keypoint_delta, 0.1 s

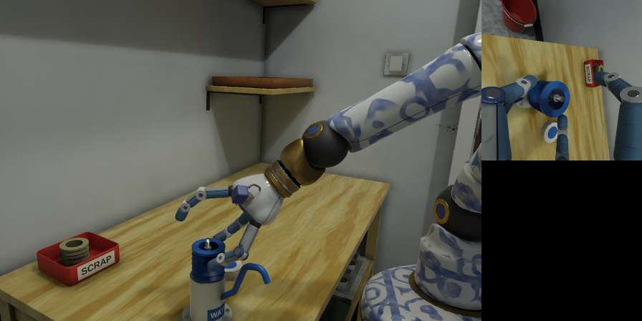R -47 276 556, -73 69 3, -32 -37 87, 91, tips 0 -50 147, 52 30 146, -43 26 147. Base. Camera 428, 1 24 97, 100 -3 0

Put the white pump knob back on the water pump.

R511473504515513500496502497t500498500i498499500m498500499
